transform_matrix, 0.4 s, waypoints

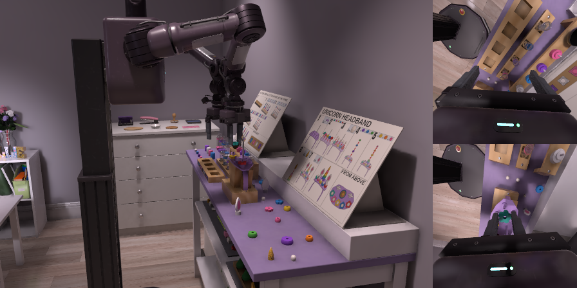R 398 -2 201, 0 0 -100, 95 32 0, 27. L 384 219 182, 0 0 -100, 86 51 0, 110. Base. Camera 57 -1337 514, 19 95 -23, 98 -20 -1
right matrix: -0.315 0.949 -0.001 0.398 0.949 0.315 -0.002 -0.002 -0.002 -0.002 -1.000 0.201; gripper: 0.027
left matrix: -0.509 0.861 -0.005 0.384 0.861 0.509 -0.001 0.219 0.001 -0.005 -1.000 0.182; gripper: 0.110
base: 0.000 0.000 0.000

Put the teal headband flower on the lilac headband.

right matrix: -0.313 0.950 0.003 0.398 0.950 0.313 0.001 -0.004 0.000 0.003 -1.000 0.200; gripper: 0.000
left matrix: -0.509 0.861 -0.005 0.384 0.861 0.509 0.001 0.219 0.003 -0.004 -1.000 0.181
